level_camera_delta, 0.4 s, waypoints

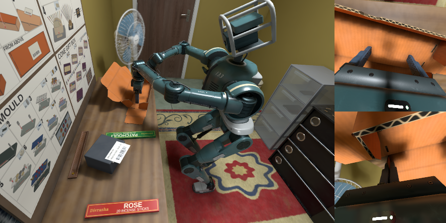R -147 596 1058, -64 77 2, -5 -1 -100, 2. L -113 619 866, 0 100 0, -4 0 -100, 99. Base. Camera 634, 7 64 77, 99 -11 0

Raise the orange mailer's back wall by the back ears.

R505500498500499514498 L495452484500501499467 B500500500
